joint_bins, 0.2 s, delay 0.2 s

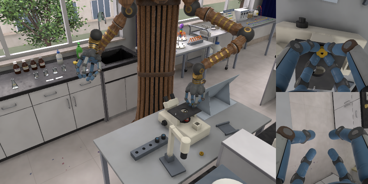R joints -87 -41 104 133 29 -91 109, 623 -520 468, 67 -21 -71, -20 -98 10, 50, tips 0 -35 179, 35 0 179, 0 35 179, -35 0 179. L joints 50 77 -121 112 64 -68 -22, 547 198 181, 0 0 -100, 6 100 0, 19, tips 0 19 178, 19 -1 178, 0 -19 179, -20 -1 178. Torso joints 582. Base. Camera 1813 -237 1073, -85 2 -52, 4 100 -2

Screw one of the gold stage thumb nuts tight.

128 128 128 128 128 128 128 65 128 128 128 128 128 128 128 128 128 128 128 128 125 133 124 128 131 134 85 6 128 129 128 128 129 127 128 128 128 128 128 128 128 128 128 128
